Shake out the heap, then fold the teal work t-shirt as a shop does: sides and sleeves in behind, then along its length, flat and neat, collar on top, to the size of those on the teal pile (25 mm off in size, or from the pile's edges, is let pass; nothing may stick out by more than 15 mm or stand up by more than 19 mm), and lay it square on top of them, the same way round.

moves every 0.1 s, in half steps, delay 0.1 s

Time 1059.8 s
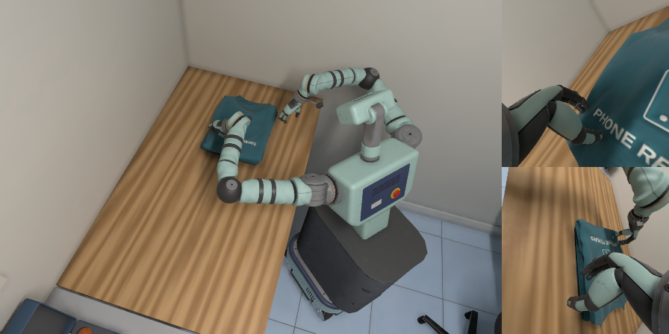C556 R562783511515597522411522461044t513511604i518567605m503568605e643747539 L485797495496600507583507445045t513490605i518432606m504432605e501758403

L503520499t500501500i500498500m500499500
L500512500498500499500t500502500i500497500m500497500
L497504501497498498500i500498500m500499500
L497500501t500505500i500496500m500496500
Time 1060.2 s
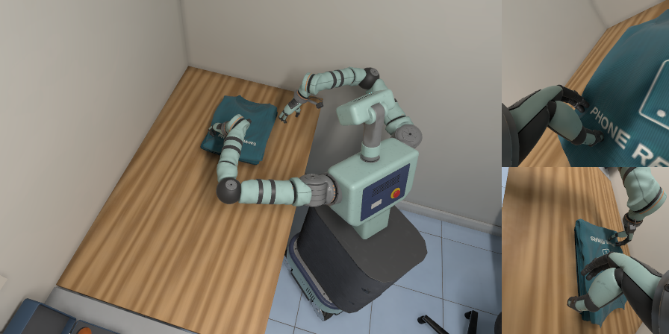C556 R562783511514597522411522461044t513511604i518567605m503568605e643747539 L485800495497600506584506445049t513491605i518430606m504430605e500759404

L497500501499498497500t500503500i500498500m500498500
L496502502498498496500t500506500i500495500m500495500
L496500502498496496500i500497500m500497501
L497500501t500508499i500493499m500493500
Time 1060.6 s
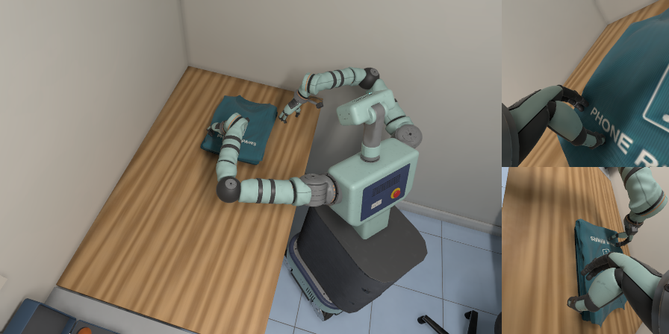C556 R562783511515597522411522461044t513511604i518567605m503568605e643748539 L484801495500600504585503447057t513496605i518427606m504427605e500760405

L497500501499498497500t500506499
L497500501498498496500t500509499i500491499m500491499
L496502502498498496500m500493500
L499500502498498499500i500495500m499493500
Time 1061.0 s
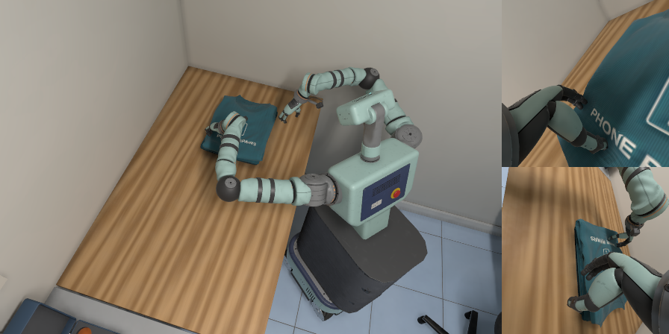C556 R562783511514597522411522461044t513511604i518567605m503568605e643748539 L483801496502600503586500448069t513502604i518420605m504421605e500760406

Lt499503500
hold
Lt500499500i500501500m500498500
L503484499t500488501i500508501m500503500
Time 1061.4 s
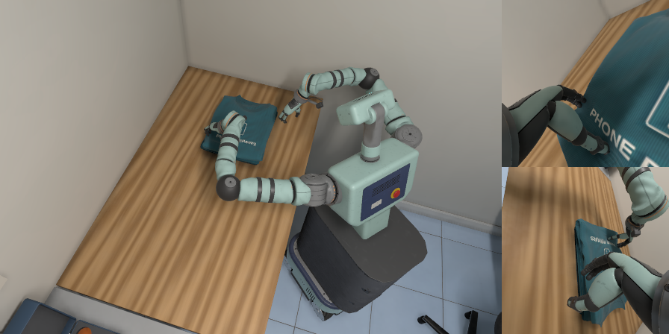C556 R562783511515597522411522461044t513511604i518567605m503568605e643748539 L483801496502600503586500449076t512505604i518417605m503416605e500761407

L503468499t501480501i499513501m500507500
L503460499t501476500i499515501m500509500
L503458499t501485499i500510500m500508500
L504472498t500513499i501491499m500498500
